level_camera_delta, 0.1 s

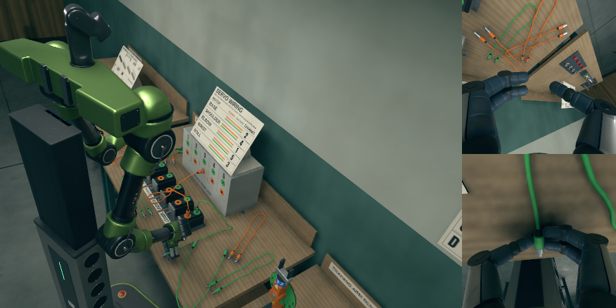R -138 1358 1022, -8 99 -11, 57 -4 -82, 12, tips 0 -15 128, 12 13 131, -12 14 130. L -401 1015 1656, -14 85 51, -93 -29 24, 30, tips 0 24 129, 12 -23 131, -12 -23 131. Base. Camera 1359, 7 59 81, 99 -11 0

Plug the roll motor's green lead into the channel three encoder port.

R500502499499500500495t500500501i500496500m500497500 L500500500500500500501t500500500i500500500m500500500 B500500500
